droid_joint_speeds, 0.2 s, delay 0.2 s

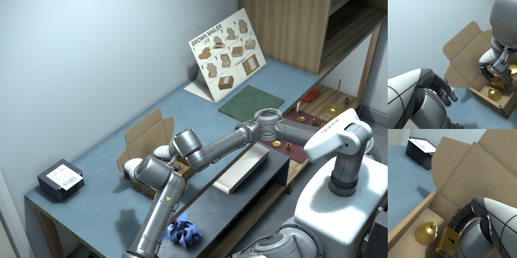R joints 68 27 -65 100 36 -89 78, 691 17 45, 1 -1 -100, 100 2 1, 44, tips 13 20 134, 26 80 136, 7 80 136, -11 47 60. L joints 51 56 -35 130 48 -84 52, 629 186 172, 16 -5 -99, -94 30 -17, 40, tips 14 -22 134, 26 -79 135, 7 -79 135, -11 -43 71. Torso joints 620. Base. Camera -194 887 1289, 49 -59 -64, -78 -63 -2

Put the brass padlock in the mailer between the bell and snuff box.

[-0.01, -0.01, -0.01, -0.02, -0.02, 0.02, 0.00, 0.69, -0.005, -0.106, 0.018, 0.006, 0.050, 0.009, 0.002, 0.050, 0.015, 0.000, 0.000, 0.000, 0.00, 0.00, 0.00, 0.00, 0.00, 0.00, 0.00, 0.61, 0.000, 0.000, 0.000, 0.000, 0.000, 0.000, 0.000, 0.000, 0.000, 0.000, 0.000, 0.000, 0.000, 0.000, 0.000, 0.00]
